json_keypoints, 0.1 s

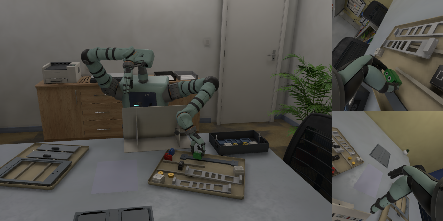R 487 4 383, 0 0 -100, 100 0 0, 81, tips 13 -10 103, 18 89 104, 3 90 105. L 577 387 66, 0 -1 -100, -40 -92 1, 25, tips 14 -12 105, 12 -63 105, 5 -36 58. Base. Camera 1909 396 742, -94 -13 -31, -13 99 0
{"right": {"points": [486.8, 4.2, 503.2, 436.6, 4.0, 383.2, 537.2, 3.8, 383.3], "thumb": [12.6, -10.4, 103.3], "index": [17.8, 89.0, 104.3], "middle": [3.4, 89.6, 105.3]}, "left": {"points": [577.5, 388.1, 186.0, 568.4, 366.9, 66.2, 586.2, 407.8, 65.9], "thumb": [13.7, -12.4, 104.7], "index": [12.0, -62.8, 105.1], "middle": [5.4, -36.4, 57.7]}, "base": [0.0, 0.0, 0.000]}

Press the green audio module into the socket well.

{"right": {"points": [486.6, 4.2, 503.3, 436.4, 4.0, 383.3, 537.0, 3.8, 383.3]}, "left": {"points": [565.7, 401.2, 233.8, 558.9, 386.7, 113.9, 572.0, 413.9, 113.7], "thumb": [17.2, -52.4, 89.6], "index": [19.1, -23.8, 87.2], "middle": [5.4, -36.4, 56.0]}}
